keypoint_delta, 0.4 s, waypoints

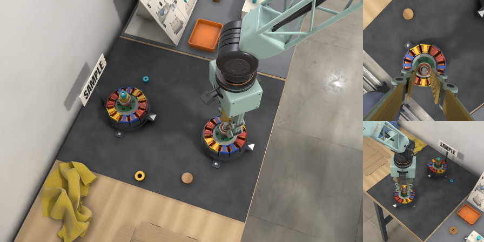R 84 1021 503, 0 100 0, -35 0 94, 34. Camera 1131, -4 89 45, 100 5 0

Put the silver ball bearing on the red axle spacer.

R500503500496501510503501491
